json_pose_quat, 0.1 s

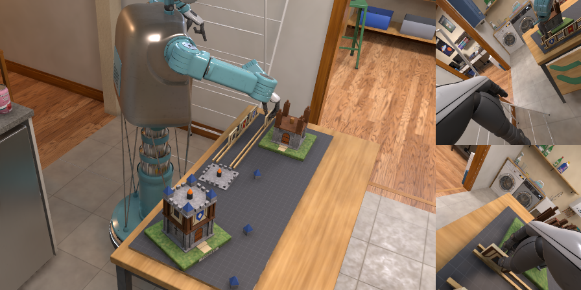R 491 -124 69, 0 0 -100, 70 -71 0, 4, tips 15 36 125, 24 55 126, 7 56 125. L 288 392 234, 0 0 -100, -92 39 0, 64, tips 15 8 124, 15 -100 126, 6 -43 74. Base. Camera -339 -1626 1059, 30 76 -57, 94 -32 7
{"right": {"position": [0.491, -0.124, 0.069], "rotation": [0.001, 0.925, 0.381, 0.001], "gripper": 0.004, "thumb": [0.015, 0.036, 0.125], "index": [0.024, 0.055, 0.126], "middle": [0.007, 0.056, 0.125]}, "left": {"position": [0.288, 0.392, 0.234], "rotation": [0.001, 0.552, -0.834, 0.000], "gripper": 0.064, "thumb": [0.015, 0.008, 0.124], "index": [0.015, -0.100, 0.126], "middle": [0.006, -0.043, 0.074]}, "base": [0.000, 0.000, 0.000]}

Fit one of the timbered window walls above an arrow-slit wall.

{"right": {"position": [0.491, -0.124, 0.068], "gripper": 0.000, "thumb": [0.016, 0.049, 0.121], "index": [0.023, 0.049, 0.124], "middle": [0.006, 0.052, 0.124]}, "left": {"thumb": [0.015, 0.007, 0.124], "index": [0.015, -0.101, 0.126]}}
